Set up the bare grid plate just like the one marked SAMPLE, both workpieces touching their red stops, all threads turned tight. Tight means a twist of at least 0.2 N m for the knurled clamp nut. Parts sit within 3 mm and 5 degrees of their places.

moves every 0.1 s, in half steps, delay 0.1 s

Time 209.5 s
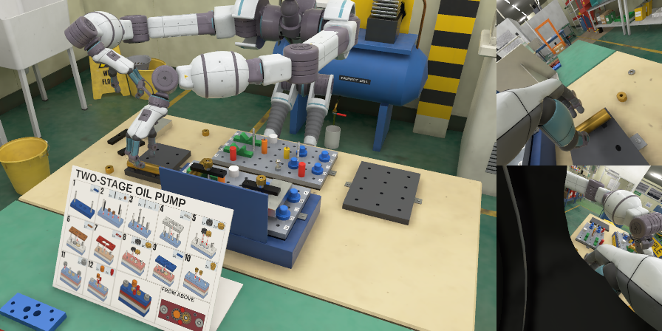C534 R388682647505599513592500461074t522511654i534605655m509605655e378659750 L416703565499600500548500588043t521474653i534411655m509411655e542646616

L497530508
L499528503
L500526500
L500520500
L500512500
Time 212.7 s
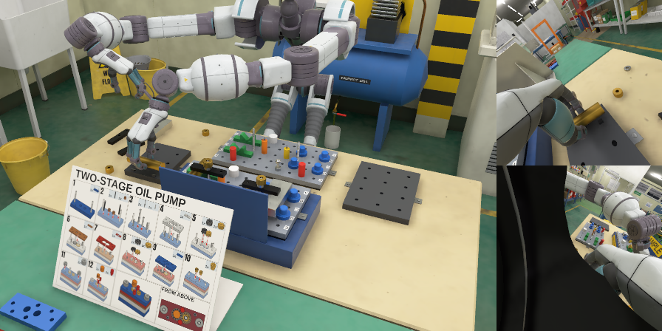C534 R388682647505599513592500461074t522511654i534605655m509605655e377659750 L416705567501600501551499586024t522461653i533416655m509417654e542648616

L545428521513530494500e551472481
L558442524514532491500e559480479
L561460527514534491500e559490479
L559468528514536491500e553494482
L558476526513536490500e544494486
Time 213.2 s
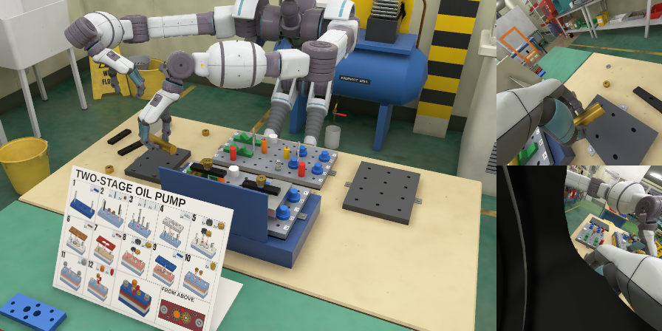C534 R388682647505599513592500461074t522511654i534605655m509605655e378659751 L429691573509599509573488567024t522461653i533416655m509417654e555642611

L557480527512536488500
L557484527509534487500
L555488527509534487500
L555490527509536487500
L555492527509536487500
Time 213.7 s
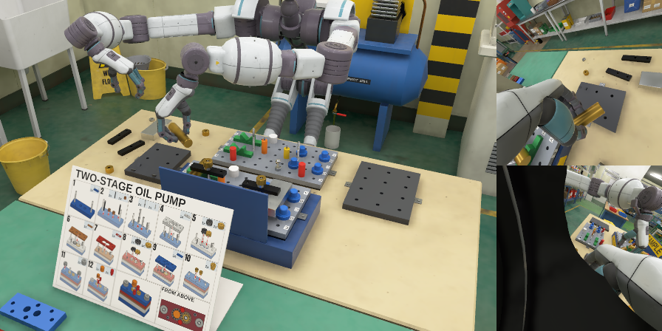C534 R388682647505599513592500461074t522511654i534605655m509605655e377659751 L445688579522597512588475540024t522461653i533416655m509417654e566642607

L555494527508534485500
L553494528508534483500e519498498
L553496528506536484500e519492498
L554496530504536485500
L555496532504534485500
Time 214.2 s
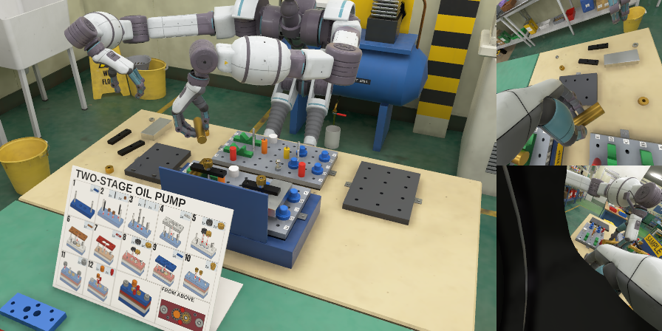C534 R388682647505599513592500461074t522511654i534605655m509605655e377659750 L459688586537593506592462509024t522461653i533416655m509417654e572643606

L558496530503534483500
L559496532503534483500
L561498536501534484500
L565500536500534485500e531490496
L571506538499536483500e536492497
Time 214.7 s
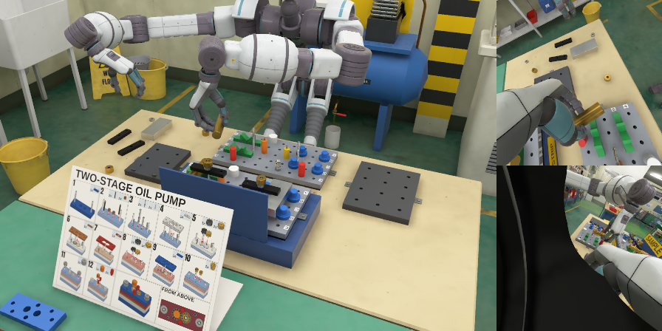C534 R388682647505599513592500461074t522511654i534605655m509605655e378659750 L476688594549587493585451481024t522461653i533416655m509417654e579643605

L571512538497534484500e540498497
L560526534499528487500e536510497
L548536526499522489500e530514497
L528542518500514491500e513514499
L511538508500508496500
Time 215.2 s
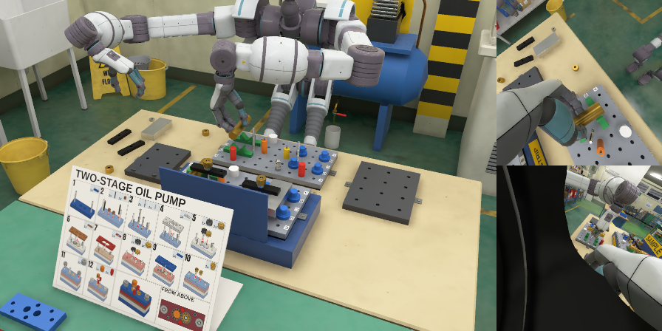C534 R388682647505599513592500461074t522511654i534605655m509605655e377659751 L492695601554581477572441462024t522461653i533416655m509417654e590643604

L499520503
hold
hold
hold
hold
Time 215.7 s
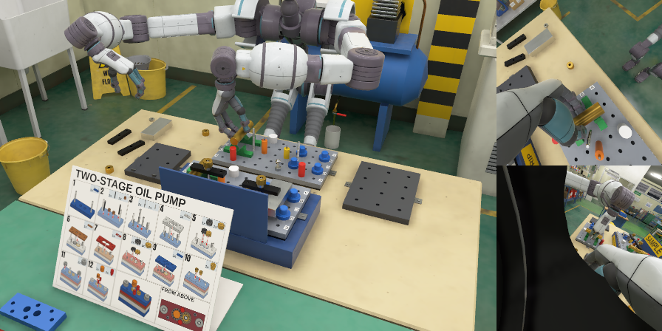C534 R388682647505599513592500461074t522511654i534605655m509605655e378659751 L492699601555580476570441460024t522461653i533416655m509417654e590646603

hold
L502502499497498499500
L504508498496498500500
L504512498
L501512497
L501512497
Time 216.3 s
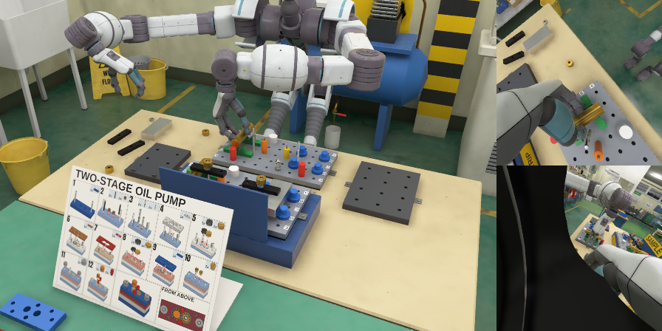C534 R388682647505599513592500461074t522511654i534605655m509605655e378659751 L493701600555580475570440462024t522461653i533416655m509417654e591647603

L498510496
L498504496
L496500497
L497498499
L497498499
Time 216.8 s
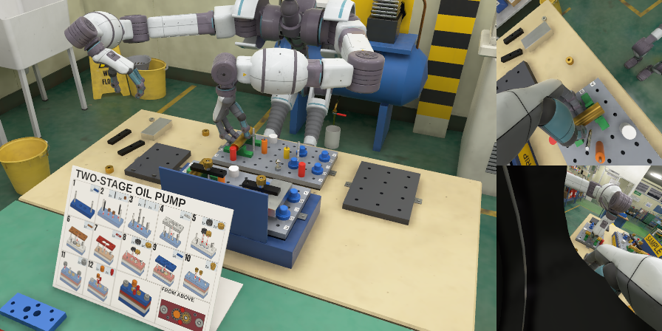C534 R388682647505599513592500461074t522511654i534605655m509605654e378659751 L492704599555580475570440462024t522461653i533416655m509417654e591648603

L499500498
L500502500
hold
hold
hold
R512500497 L500500500t501485496i499509498m500508498
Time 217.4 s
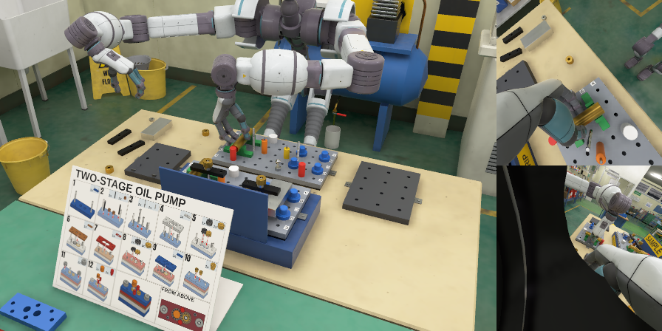C534 R388682647505599513592500461074t522511654i534605655m509605655e378659751 L492705599555580475570440462024t522461653i533416655m509417654e591649603

R524500491 L498502501t501500500i500501500m500501500
R533498487 Lt500501500i500499500m500499500
R534500484
R538500482 L501500502t500499500i500499500m500499500
R543502482 L499498503t500500499i500499500m500499500
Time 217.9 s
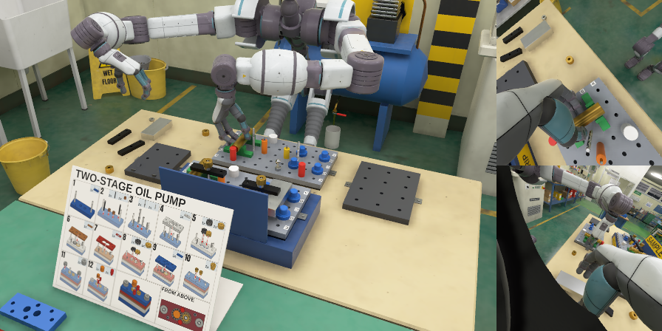C534 R395682644505599513592500461074t522511654i534605655m509605655e378659749 L492705599555580475570440462028t522463653i533414655m509416655e590649603

R546512481 L496494502t500504500i500495500m500495500
R546524481 L493490503t500509500i500494500m500494500
R541536483e501508493 L489486505t500509500i500496500m500496500
R535542486e501510497 L489482505t500505500i500500499m500500499
R526546490e501514502 L493476503i500502500m500502500
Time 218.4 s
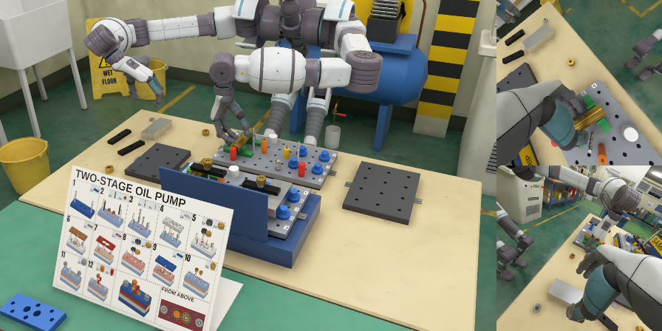C534 R407688639505599513592501461074t522511654i534605655m509605655e378662745 L490703600555580475570440462042t521472653i533409655m509410655e589648603

R521550493e501514502 L498470501i500503500e498478501
R511550495 L500462500e501474502
R505546497 L499452498e499472503
R502542499 L500446500
R502538499 L500444500
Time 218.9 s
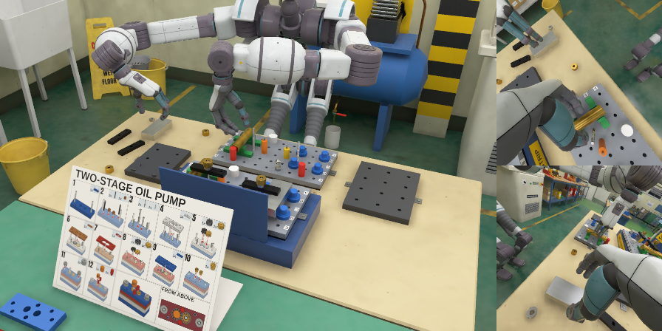C534 R410700637505599513592500461074t522511654i534605655m509605655e378665745 L490693600555580475570440462040t521472653i533412655m509412655e588643604

R502534499 L500448500
R502528499 L500456500
R500518500 L500474500
hold
hold
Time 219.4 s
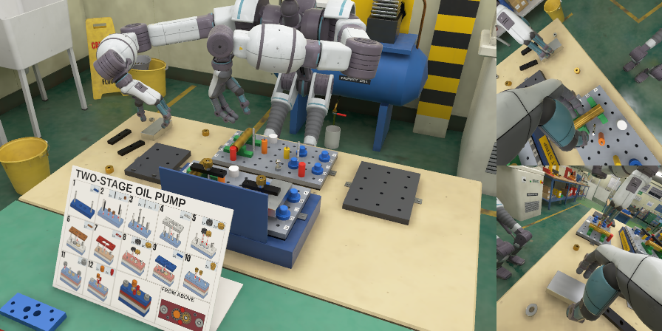C534 R411707637505599513592500461074t522511654i534605655m509605655e379667746 L490682600555580475570440462040t521472653i533412655m509412655e587638604

hold
R504502494500484500500
R507506490499472498500
R507516490499478498500
R502526495500490500500
R498530501
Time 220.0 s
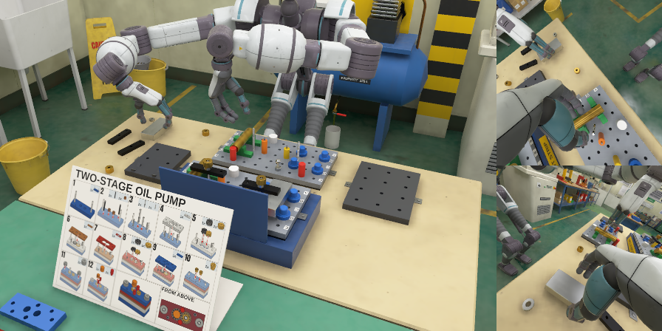C534 R412709636504599513596499474074t522511654i534605655m509605655e380669741 L490682600555580475570440462040t521472653i533412655m509412655e587638604

R499528503
R501518502
hold
hold
hold
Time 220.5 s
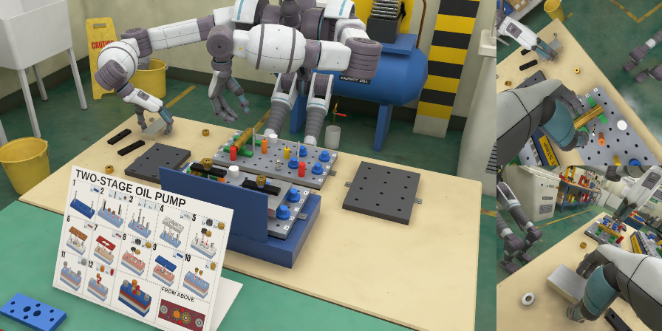C534 R411714636504599513597499475074t522511654i534605655m509605655e380671741 L490682600555580475570440462040t521472653i533412655m509412655e587638604

Rt500501500i500498500m500498500
Rt500504500i500495500m500495500
hold
Rt500504500i500495500m500495500
Rt500504500i500495500m500495500
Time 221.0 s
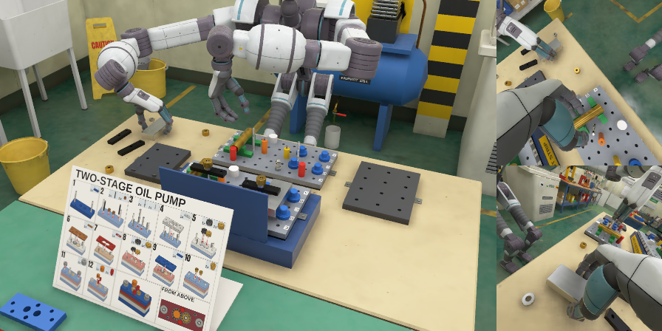C534 R411714636504599513597499475066t522514654i534601655m509601655e380671741 L490682600555580475570440462040t521472653i533412655m509412655e587638604

Ri500495500m500495500
Rt500504500i500495500m500495500
Rt500504500i500500499m500495500
Rt499504500i500501500m500495500
Rt499500500m500495500
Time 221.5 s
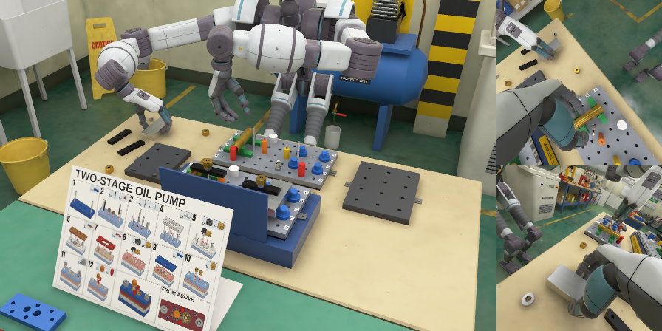C534 R411714636504599513597500475056t522519654i534597654m509593655e380671741 L490682600555580475570440462040t521472653i533412655m509412655e587638604

Rt500505499i500497500m500497499
Rt501518497i499490499m500492497
Rt502530494i499485498m500487496
Rt502533492i499485497m499485495
R500496500t502533492i499483497m499483495 L502496499
R500484500 L507480497501498502500
R502466499t503533492e498484496 L519464493502498504500e522482501
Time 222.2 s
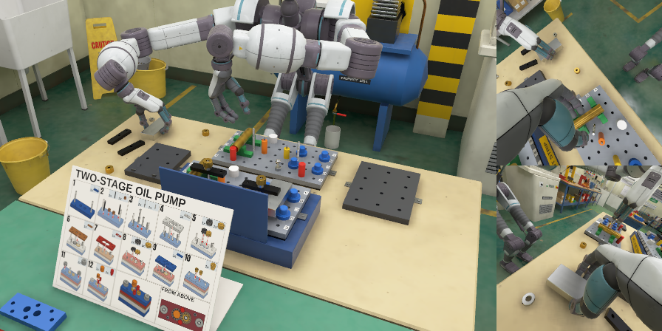C534 R411714636504599513597499475051t521522653i534595654m509591654e380671741 L490682600555580475570440462040t521472653i533412655m509412655e587638604

R507446497e498478492 L540456486503498507500e547482500
R515428493e499478487 L564460477504496509500e568490504
R533418485e502480475 L586472467504494509500e590502504
R551416476e505480464 L599484462505494511500e606512506
R571424467e509482454 L605492460506494513500e614518509
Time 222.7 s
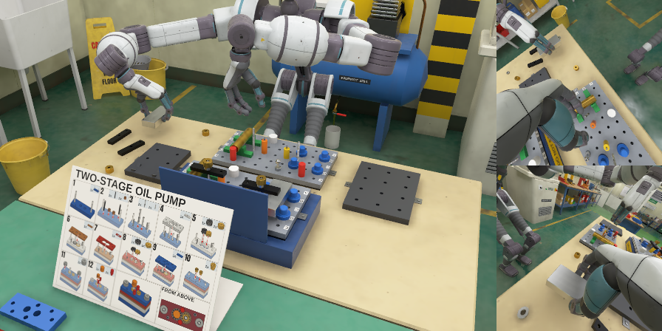C534 R416698634504599513597499475051t521522653i534595654m509591654e380667738 L504673594550584479576446463040t521472653i533412655m509412655e601635605

R583434461e513484443 L607496459507492515500e612522514
R593448459e516490435 L607498459507492515500e610526524
R596458455e520492433 L607498459505492515500e609524526
R601468455e523494432 L607500459505492515500e607524532
R602474454e527494430 L608498461506490517500e603524536
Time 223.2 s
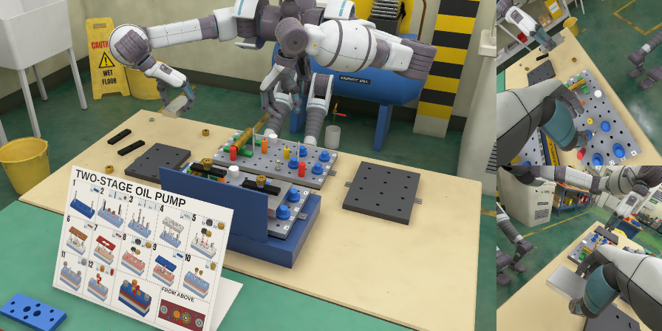C534 R436685624504599513597500475051t521522653i534595654m509591654e383663723 L529672584540591486584458465040t521472653i533412655m509412655e631641609

R604480454e529494429 L606498462506490517500e595524542
R604486454e532496428 L608498461506492517500e589522545
R604490454e537496428 L607500459506492517500e584520543
R604490454e540496429 L607500459506492517500e578518545
R604494454e543496427 L608500461503492516500e570516547
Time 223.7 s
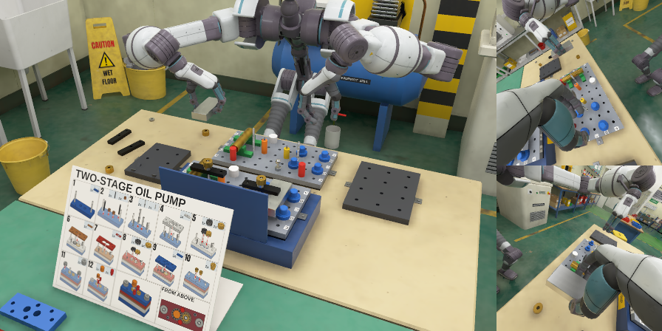C534 R466681610504599513597500475051t521522653i534595654m509591654e391661704 L559672573524597494593476471040t521472653i533412655m509412655e656647619

R604496454e548496427 L606498462503492516500e563514546
R604496454e550496428 L606498462503492516500e557512546
R604496454t505533492i498483497e556494430 L605500460502492514500e551510538
R604498454e558494431 L606502462501492513500e544510537
R603498452e563492431 L602500463501494513500e535506532
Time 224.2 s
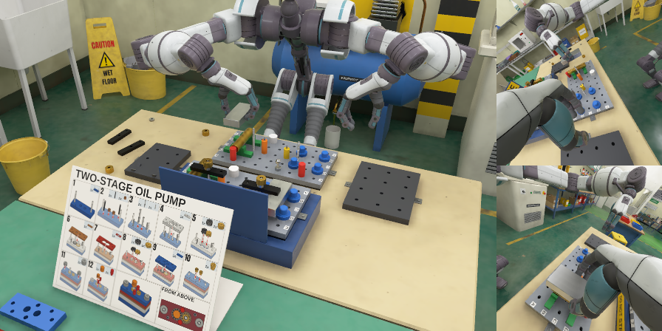C534 R493680598504599514597500475051t522522653i534595654m509591654e404660684 L586672562509600498597491477040t521472653i533412655m509412655e673650631

R603498452e566492434 L592500466502496510500e527504525
R604496454e570492437 L579500470502496508500
R602498454e576490436 L566500476501496506500
R603498452e577490442 L555500481
R604500454e583492441 L533500489
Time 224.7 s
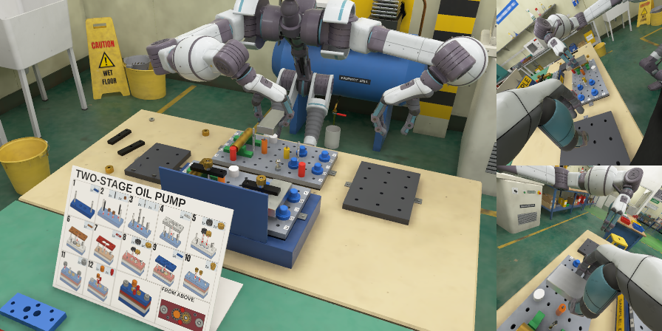C534 R520681585504599514597500475051t522522653i533595654m509591654e422658666 L607672554500600500598500481040t521472653i533412655m509412655e680652637

R602506454e582494449
R596518455e582498453
R585528460e574506461 L498498501500500500500
R567540469e558516473
R545548479e537522485
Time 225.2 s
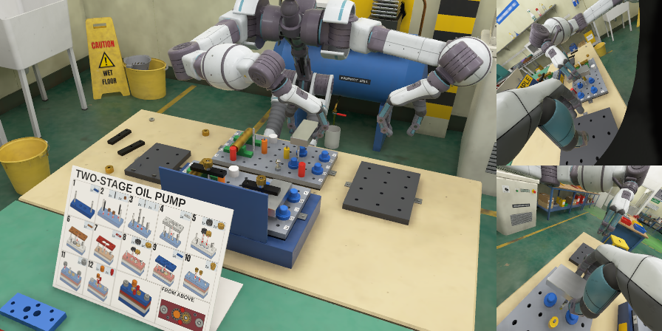C534 R543684574504599514597500475051t522522653i533595654m509591654e444657652 L609672553500600500598500481040t521472653i533412655m509412655e681652638

R522548490
R505542497
R500524500
Rt502534492
hold
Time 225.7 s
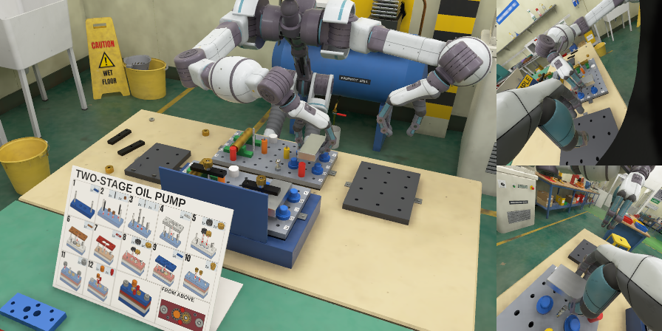C534 R550696571504599513597499475051t522522653i533595654m509591654e449663650 L609672552500600500598500481040t521472653i533412655m509412655e680651638

hold
hold
hold
R495498498501502502500
R493502499503502501500
R492510502
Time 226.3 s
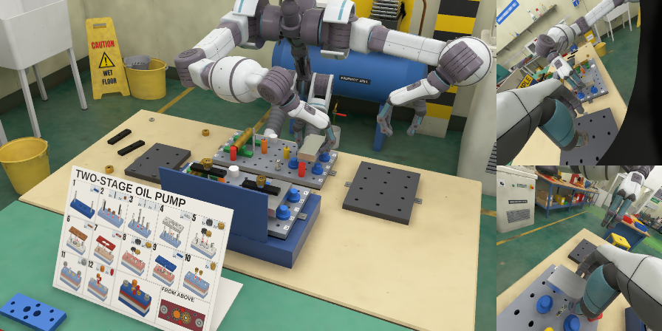C534 R549696571504599513597500474051t522522653i533594654m509591654e449663650 L609672552500600500598500481040t521472653i533412655m509412655e681651638

R493516503
R492516502
R494512501
R496510502
R499510503
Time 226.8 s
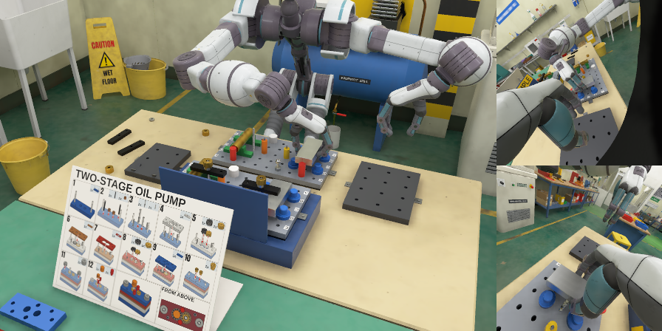C534 R547700571504599514597500474051t522522653i533594654m509591654e448665651 L609672552500600500598500481040t521472653i533412655m509412655e681651638

R500512500
R500512500
R499512498e498502501
R499510498e498500501
R499504498
